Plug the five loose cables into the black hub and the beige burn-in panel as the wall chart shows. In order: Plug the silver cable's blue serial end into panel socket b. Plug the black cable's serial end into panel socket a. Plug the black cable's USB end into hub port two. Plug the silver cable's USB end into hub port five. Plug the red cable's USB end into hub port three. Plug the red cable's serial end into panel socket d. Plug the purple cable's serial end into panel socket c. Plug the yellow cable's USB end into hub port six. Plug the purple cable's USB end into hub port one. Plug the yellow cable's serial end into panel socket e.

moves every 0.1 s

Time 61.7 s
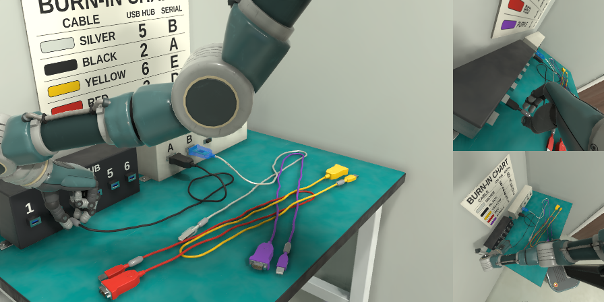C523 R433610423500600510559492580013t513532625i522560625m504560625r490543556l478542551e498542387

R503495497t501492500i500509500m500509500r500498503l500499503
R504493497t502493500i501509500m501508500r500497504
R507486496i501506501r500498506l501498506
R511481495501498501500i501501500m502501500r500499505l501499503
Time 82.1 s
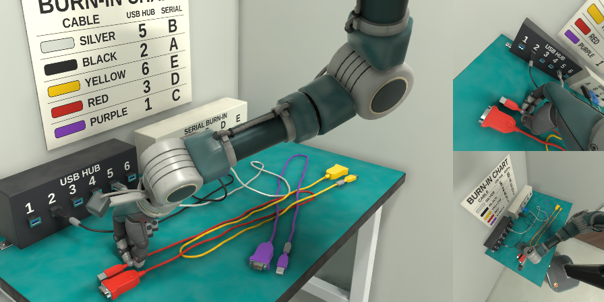C523 R462621409498600499437500578009t515534624i523558625m506558625r490540564l479539557e554546416

R502500499r500500497l501501498
R502496499t502516495i499492497r500500497l501501498
R502490500r500500497l500500498
R500481501501504500500m500492496r500500497l500500498e500498505
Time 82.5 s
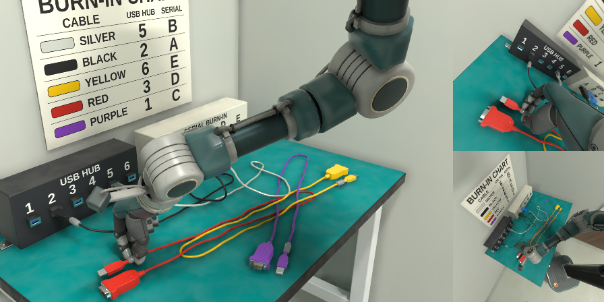C523 R462619409499600499438500578008t515535624i524558625m506558625r490540560l479540554e554546417

R498475502501510501500e498500501
R495472504500517501500r500501497l500501498
R494473506500523501500
R493477508500526502500
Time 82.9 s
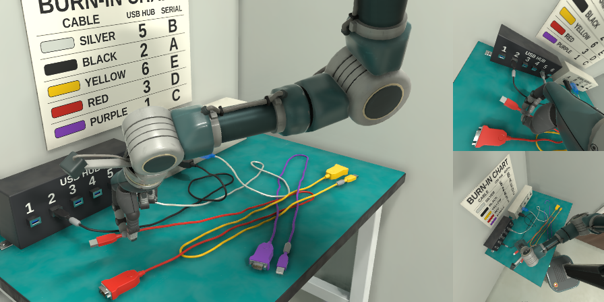C523 R461609411497600500456499590008t515534624i524558625m506558625r490541557l479541552e552548414

R493482508501527502500r499501499l500501499
R493490509501527502500
R493496509500527502500
R492500509500527501500t501515495r500502499e473506480
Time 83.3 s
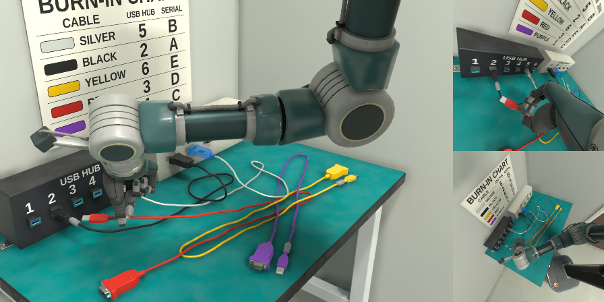C523 R457604416494600501494498600008t515534624i524558625m506558625r490542556l478542551e544552404

R492501509501528501500e470504482
R492501509501527502500
R493501509500527502500
R493502510500526502500
